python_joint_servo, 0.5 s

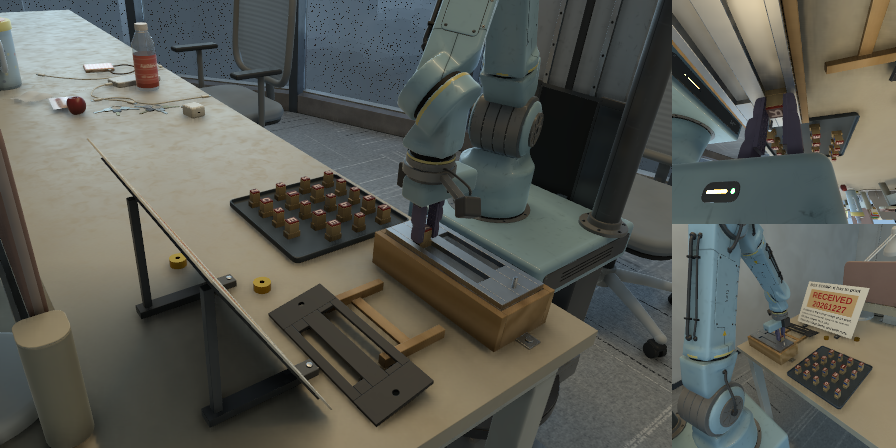R joints -18 19 6 123 -14 45 104, 426 156 831, -1 0 -100, 100 -1 -1, 17. Torso joints 370. Camera 931 608 1211, -54 -69 -49, -80 59 5
arm.servo_j([-0.320, 0.332, 0.096, 2.142, -0.245, 0.787, 1.822])
arm.gripper.move(0.017)
torso.move(0.370)

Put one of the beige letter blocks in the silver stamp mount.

arm.servo_j([-0.318, 0.334, 0.095, 2.142, -0.245, 0.784, 1.820])
arm.gripper.move(0.027)
